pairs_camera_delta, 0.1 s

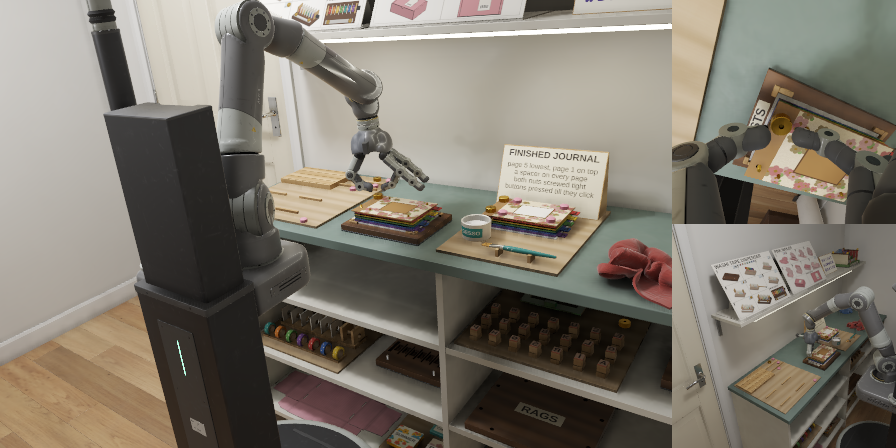R 118 -95 1643, 17 92 35, 94 -5 -33, 21, tips 0 -26 157, 30 126 155, 0 18 161, -30 124 158. Base. Camera 1435, -11 -92 -37

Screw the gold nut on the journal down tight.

position x=-1 y=-9 z=-4 rotation rx=-0.1 ry=+0.1 rz=+0.1 grip=+13 thumb thumb_x=+0 thumb_y=-4 thumb_z=+0 index index_x=+0 index_y=-1 index_z=+1 middle middle_x=+0 middle_y=+8 middle_z=+0 ring ring_x=+0 ring_y=+1 ring_z=+0 | base forward=+0 left=+0 turn_left=+0.0
